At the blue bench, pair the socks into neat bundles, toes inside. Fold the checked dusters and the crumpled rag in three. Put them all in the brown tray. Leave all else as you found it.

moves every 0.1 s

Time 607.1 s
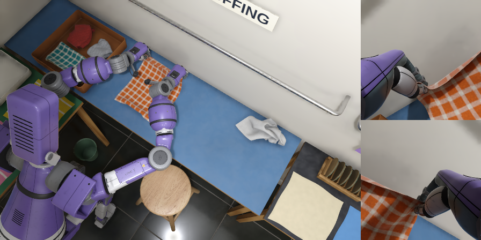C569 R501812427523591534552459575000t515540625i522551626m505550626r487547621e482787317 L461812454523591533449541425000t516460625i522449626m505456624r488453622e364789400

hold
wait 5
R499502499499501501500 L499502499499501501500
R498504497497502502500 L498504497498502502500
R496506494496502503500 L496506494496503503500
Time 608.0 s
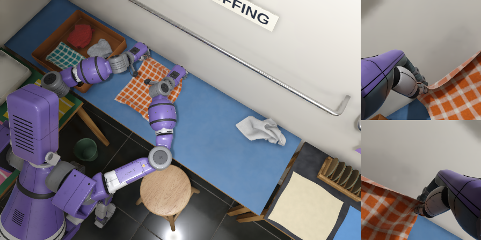C569 R501813426522592532553461575000t515540625i522551626m505550626r487547621e482787317 L461813454523592532447539425000t516460625i522449626m505456624r488453622e364789400

R494507491495502503500 L495507491496503503500
R493508489496501503500 L493507489496501503500
R493507488496500503500 L492507488496500503500
R493507487496500503500 L492508488496500503500
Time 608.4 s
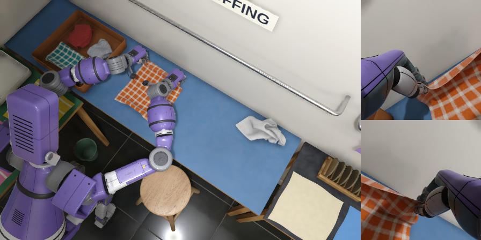C569 R498816422519595526556468576000t515540625i522551626m505550626r487547621e482788315 L458816450519595526444533424000t516460625i522449626m505456624r488453622e361790402

R492507488497500502500 L493508488496500503500e493500503
R492509489497500502500 L493509489497500502500e493500504
R494510489 L493509489498500502500
R493511489498500502500 L493511489498500502500
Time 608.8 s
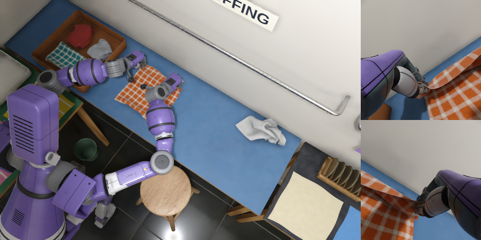C569 R495820417517596522557472577000t515540625i522551626m505550626r487547621e484789312 L455820445516596523443528423000t516460625i522449626m505456624r488453622e358791403

R493511489498500502500 L493511490498500502500
R493510490498500501500e502500494 L494511490498500501500
R493511490498500501500e502500494 L494510489498500501500
R494510489498500501500e503500491 L493510489498500501500
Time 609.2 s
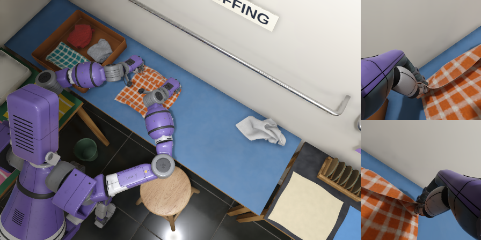C569 R492824413515597520557475578000t515540625i522551626m505550626r487547621e485789309 L452824440515597520443525422000t516460625i522449626m505456624r488453622e356793404

R493510488498500502500 L492510489498500502500
R493509489 L493510489
R493509489499500501500 L493509490499500501500
R493509490498500501500 L493509490
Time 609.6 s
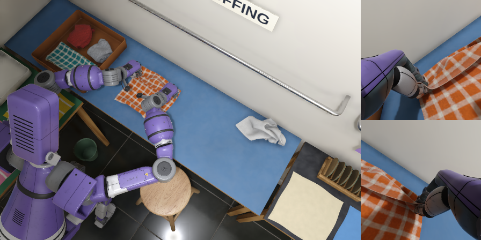C569 R489828408513597518558477578000t515540625i522551626m505550626r487547621e486791305 L449828436513597519442523422000t516460625i522449626m505456624r488453622e353795405

R493508491 L494508491498500501500
R495507493 L495507493
R497505495 L496504495
R498502497 L498502497
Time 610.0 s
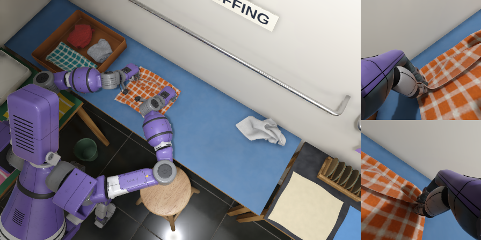C569 R487831405513598517558478579000t515540625i522551626m505550626r487547621e486792303 L447831433513598517442521421000t516460625i522449626m505456624r488453622e351797406

hold
R500500500
L500500500
hold
R499500499t504533483i497481491m500490494r500503501 L499500499t503468483i497520490m500504496r500497500
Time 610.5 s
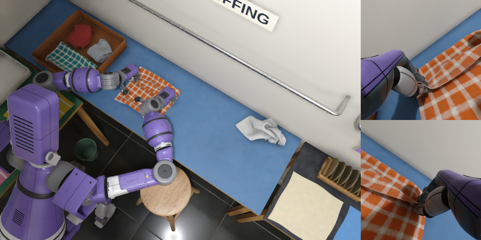C569 R487831404513598517558479579000t515540625i522551626m505550626r487547621e486792303 L447831432512598517442521421000t516460625i522449626m505456624r488453622e350797406

R498500498499500501500t502511494i499499498m499505498r500508500 L499500498t500489495i499500499m499489501r499489501
R498500497t500488499i499516500m500517499r499519501 L498500497t499513500i499485501m500477502r499479501
R499500497t500479501i500521501m501521501r499522501 L498500497t498522501i499481500m499473503r500478500
R499500497t500474501i499520499m501516500r501515500 L498500497t499525501i499480499m501480500r501484499
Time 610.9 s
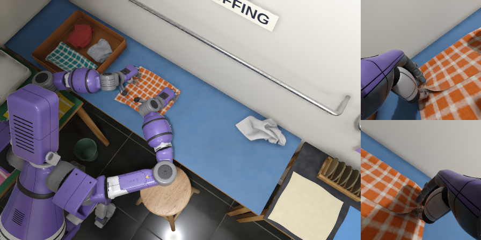C569 R486831403512598516558480579025t515528624i522567626m504567626r486567623e486792303 L446831431512598517442521421025t515473625i521433627m503432626r487432622e350798406

R498500497t500486501i500511499m500510500r501509499 L498500497499500501500t500513500i500489498m501490499r501492499
R498500497499500500500t500496500i499503499r501505499 L498500497t500503500i500496499
R498501497t500501500 L498500497t500499500m500499500
R498500497 L498500497
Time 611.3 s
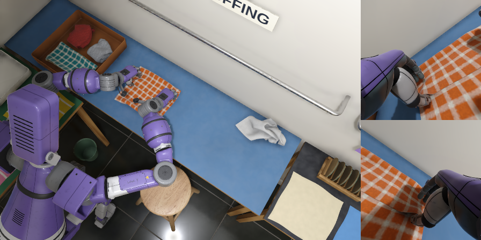C569 R485831402512598516558480579039t515520624i521573625m504573625r488574622e487792302 L445831430512598516442520421039t515480624i521426625m504426625r488427621e349798406

R498500497500500501500 L498500497i500501500
R498500497 L498500497
R498500498499500501500 L498500497499500500500e498496501
R498500498 L498500497
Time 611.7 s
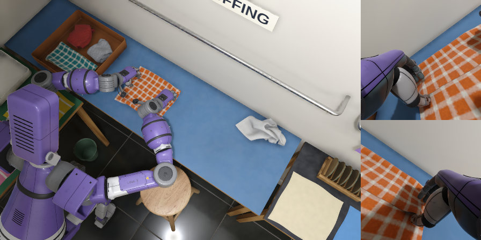C569 R484831401511598515558482579039t515520624i521573625m504573625r488574622e487792301 L444831429512598515442519421038t515480624i521427625m504426625r488427621e349797406

hold
hold
hold
R498500496499500500500t500499500i500501500m500501500r500501500 L497500496499501502500t500501500i500499500m500499500r500499500
R495499491498500501500 L494499492498501503500
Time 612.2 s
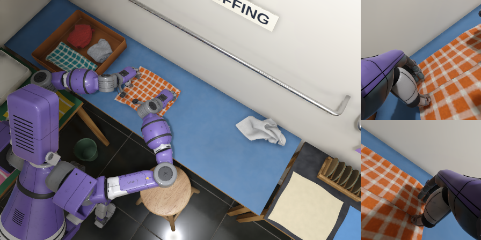C569 R484831400511598514558482579039t515520624i521573625m504574625r488574622e487791301 L443831428511598515441518421039t515480624i521427625m504426625r488426621e348797407

R492496487497500502500 L492496489496500503500r500499500
R491493486496500503500 L491493487495500503500
R494487490496500503500 L494487491496500503500
R498481497496500503500 L498481497497500503500
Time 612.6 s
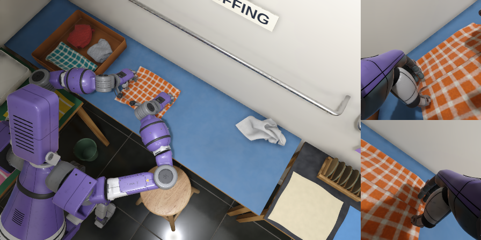C569 R481828395507599510559488580040t515519624i521574625m504574625r488575622e487790299 L440828423507599509440512421040t515481624i521426625m504425625r488426621e347795407

R502478504497500502500e499486507 L502478503497500502500
R505478507497500502500 L505478507497500502500
R507483509 L506484510
R508489511498500501500 L508488511499500501500
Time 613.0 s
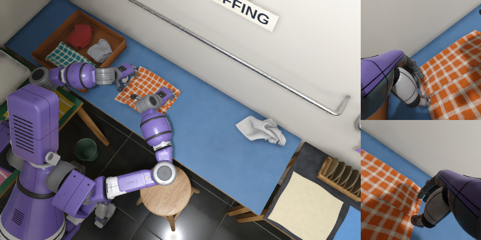C569 R482820397504600506559493580040t515519624i521574625m504574626r488575622e487785302 L441820425504600506440507420040t515481624i521426625m504425625r488425621e351790406

R509493514499500501500 L509493513499500501500
R511493517499500501500 L511494516499500501500
R512495517499500501500 L512496518499500501500
R512497517 L512497518
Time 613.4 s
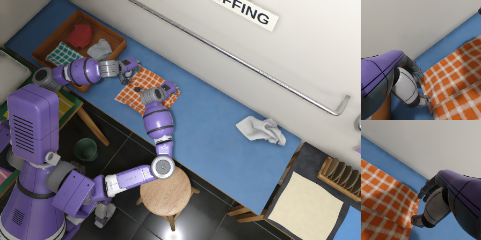C569 R486817403503600504559495580040t515519624i521574625m504574626r488575622e485784308 L446817431502600504440504420040t515481624i521426625m504425625r488425621e356787404

R510499515499500500500 L510498515499500500500
R508499512 L508499512
R504500507
R502500503 L502500502
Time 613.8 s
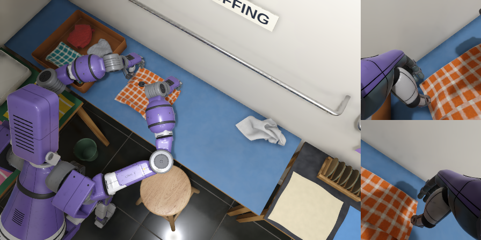C569 R490817408502600503559497580040t515519624i521574625m504574626r488575622e483784313 L449817436502600502440503420040t515481624i521426625m504425625r488425621e361786402

Le500496500
hold
hold
hold
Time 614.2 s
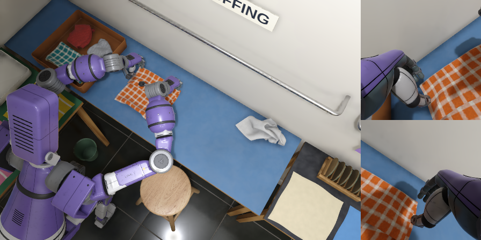C569 R490817408503600503559496580040t515519624i521574625m504574626r488575622e483783313 L449817436502600503440504420040t515481624i521426625m504425625r488425621e361785402

hold
R502501503t500502500m500499500r500497500 L502501504500499501500t500499500r500503500
R504503507500499501500t500508499i500496499m500497499 L504503508t501492499i500504500m500501500
R507505511499499501500t500502500i500498500m500497500r500498500 L507505512500499500500t500498500i500502500r500502500
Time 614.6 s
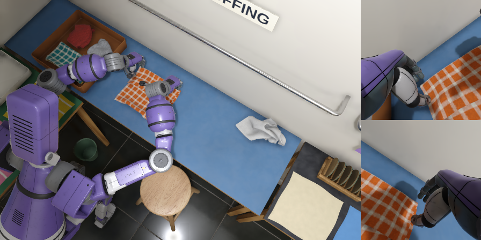C569 R491817410502600503559497581037t515521624i521573625m504573625r488573622e483784314 L450817438501600503441503420038t515479624i521427625m504425625r488428621e362785401

R508507513499499501500t500505500i500497500m500498500r500499500 L507507514499499500500t500495499i500502500
R507508513499499501500t501511498i500494499m500496499 L507509514499498500500t501488498i500507499m500504500
R507510511499499501500t500501500i500499500m500499500 L507510512t500501500i500501500m500499500
R507511510499499501500t500496500 L507511510500498500500t500495500i500504500m500502500
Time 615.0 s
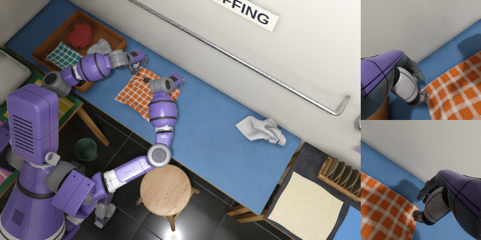C569 R493820414501600501558499582025t516529623i521568624m504570625r488572622e480785319 L453820443501600501442502418026t516471623i521432625m504428625r488428621e368786398

R506512508499499501500t499492501i500503501m500502501 L506511509t499508501i500496500
R504513507 L505513507500499500500
R503514506 L504514506i500497500
R503514505 L503515505500500501500e507500495
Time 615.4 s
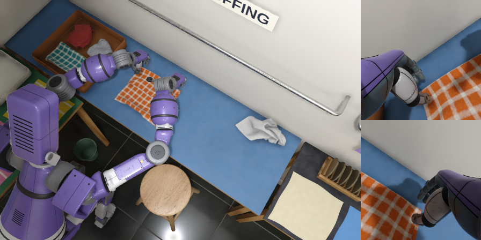C569 R496826418499600500557501582034t515522624i521571625m504571626r488572622e479787323 L455826446501600501444501417033t515477624i521429625m504429625r488428621e372787395

R503514503e499503501 L502514504499500501500e507499495
R502513502 L501511503e505500497
R501508501 L501509501e502501498
R500506501
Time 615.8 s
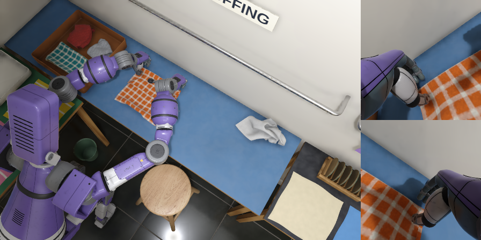C569 R496831419499600500557500582034t515522624i521571625m504571626r488572622e478789323 L456831447500600500444500417034t515478624i521429625m504429625r488428621e374787394

hold
hold
hold
R500501500 L500501500
R500502499 L500502500
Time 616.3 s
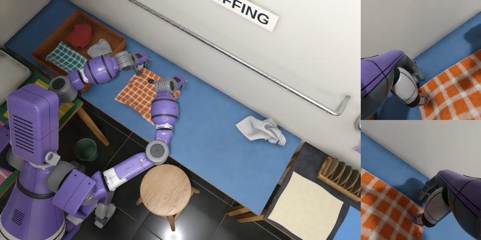C569 R497832419499600500557500582034t515522624i521571625m504571626r488572622e478789323 L456832447500600500444500417034t515478624i521429625m504429625r488428621e374787394

R500503499 L500503500
R500503500 L500503500
L500503500
R500502500 L500503500
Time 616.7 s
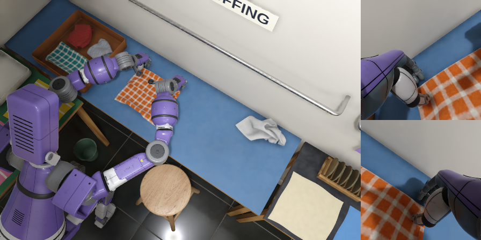C569 R496833419499600500557501582034t515522624i521571625m504571626r488572622e478789323 L456833447500600500444500417034t515478624i521429625m504429625r488428621e374788394

R500503500 L500503500
R500504500 L500503500
R500503500 L500503500
R500504500 L500504500
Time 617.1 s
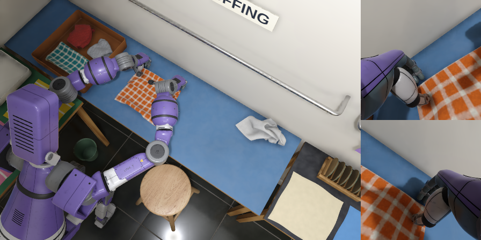C569 R496834419499600500557500582034t515522624i521571625m504571626r488572622e478790323 L456834447500600500444500417034t515478624i521429625m504429625r488428621e374788394

hold
Lt500500501
Rt501500501
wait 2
R500504500t501505500i500495500m500494500r500495500 L500504500t500495500i500504500m500504500r500505500
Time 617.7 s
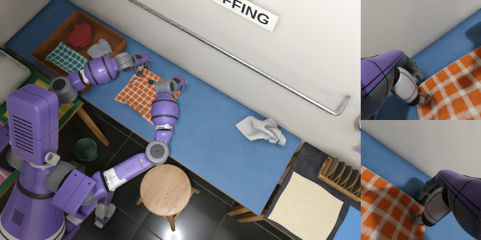C569 R496833419499600500557500582034t515523625i521571625m504571626r488572622e478790323 L456834447500600500444500417033t515477625i521429625m504429625r488428621e375788394

R499504499t500506500 L499504499
R499504497i500495500m500494500r500495500 L499504498t500495500m500504501r500505500
R499504497t501506500i500495500m500494500r500495500 L498504499t501494499i500504500m500504500r500505500
R499504497t501506500i500495500m500494500r500495500 L498504499t501495500i500504500m500505500r500505500
